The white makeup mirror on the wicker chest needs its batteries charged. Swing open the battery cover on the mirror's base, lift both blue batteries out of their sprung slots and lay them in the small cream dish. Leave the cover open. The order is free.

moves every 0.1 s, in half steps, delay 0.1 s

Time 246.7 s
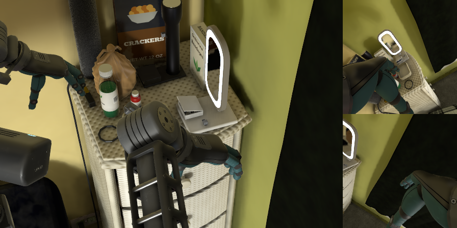C548 R512717408500600501592500539096t515488623i521606624m504606625r487607622e494686308 L431738480499600499408499460096t515512623i521394624m504394625r487393622e323718459

hold
B503500505
B509500518
B518499535
B526499551
B532498562
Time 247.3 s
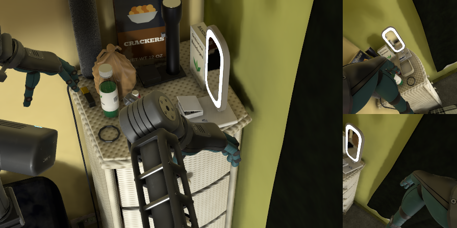C548 R512717418500600501589500545096t515488623i521606624m504606625r487607622e499686314 L426738484500600499411499454096t515512623i521394624m504394625r487393622e321718457

B534496568
B533494568
B530494563
B525494552
B517494536
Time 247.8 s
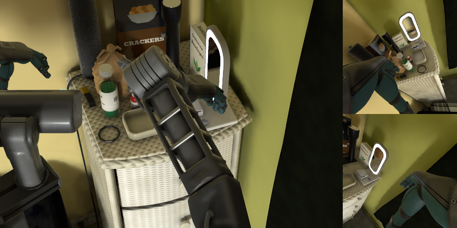C548 R507717448500600500576500565096t515488623i521606624m504606625r487607622e519686345 L408738493500600499424499435096t515512623i521394624m504394625r487393622e312718441

B508497518
hold
hold
hold
hold
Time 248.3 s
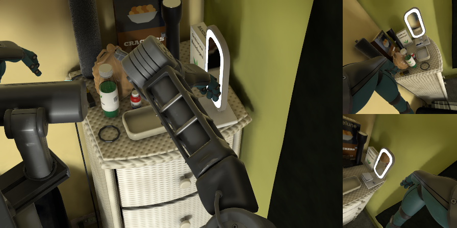C548 R505717453500600501573500568096t515488623i521606624m504606625r487607622e523686354 L404738493500600499427499431096t515512623i521394624m504394625r487393622e311718436

hold
hold
Lt509495502i500496498m500499500
Lt540471500i501488494m500489498r500496499
Lt558440485i504472483m500473493r498485494
Lt548416465i505465474m500465486r497476489
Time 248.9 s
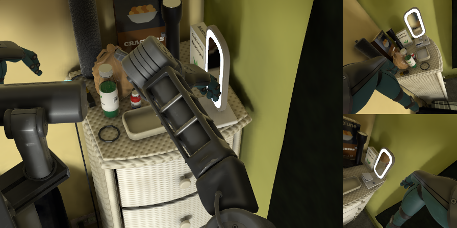C548 R505717453500600501573500568096t515488623i521606624m504606625r487607622e523686354 L404738493500600499427499431093t541497625i521390622m504387624r487391621e311718436

Lt506413453i505471476m500470483r496474484
Lt482440464i502486486m500484488r497483487
Li501495494m500490491r498490491
Lm501494494r499491491
Rt500502501i500498501m500498500r500498500 Lt495496498i500499499r499494494
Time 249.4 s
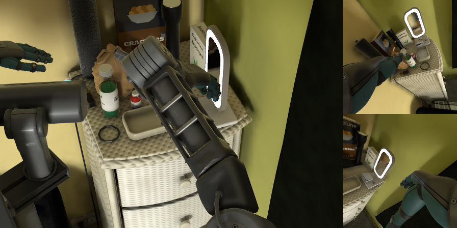C548 R505717453500600501573500568096t515488623i521606624m504606625r487607622e523686354 L404738493500600499427499431029t559399575i526359601m504350605r483360603e311718436

R511516510508502506500t500512501i500488501m500488500r500488500 L527512500501506498500i500499499
R525538521522506515500t500511501m500488500 L566526501502516496500t498499500i500499498m500499499r500499499
R540554528531510519500t500513500i500488500m500488500r500489500 L591536500504522495500i501498497
R539556530532510520500t500511500i500489500m500488500r500488500 L598538500504524495500
R538558532532510522500t500512500i500489500m500488500r500488500 L597540498504524495500
